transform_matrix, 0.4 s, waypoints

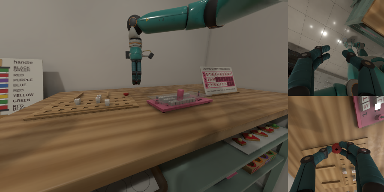R 523 -382 92, 3 -1 -100, -79 61 -3, 17, tips 0 -18 145, 12 16 147, -12 16 147. L 289 332 258, 0 0 -100, 0 -100 0, 30, tips 0 25 146, 12 -23 146, -12 -23 146. Base. Head -46 14. Camera 163 -67 135, 68 -70 -24, -72 -70 0
right matrix: -0.607 -0.794 0.027 0.523 -0.795 0.607 -0.013 -0.382 -0.006 -0.029 -1.000 0.092; gripper: 0.017; thumb: 0.000 -0.018 0.145; index: 0.012 0.016 0.147; middle: -0.012 0.016 0.147
left matrix: 1.000 0.001 0.000 0.289 0.001 -1.000 -0.001 0.332 0.000 0.001 -1.000 0.258; gripper: 0.030; thumb: 0.000 0.025 0.146; index: 0.012 -0.023 0.146; middle: -0.012 -0.023 0.146
base: 0.000 0.000 0.000
head: -0.800 0.245

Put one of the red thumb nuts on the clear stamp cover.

right matrix: -0.607 -0.794 0.020 0.413 -0.794 0.607 -0.006 -0.364 -0.007 -0.019 -1.000 0.091; gripper: 0.002; thumb: 0.000 -0.009 0.142; index: 0.012 0.010 0.145; middle: -0.012 0.009 0.144
left matrix: 1.000 0.001 0.001 0.289 0.001 -1.000 0.000 0.332 0.001 0.000 -1.000 0.258; thumb: 0.000 0.024 0.146
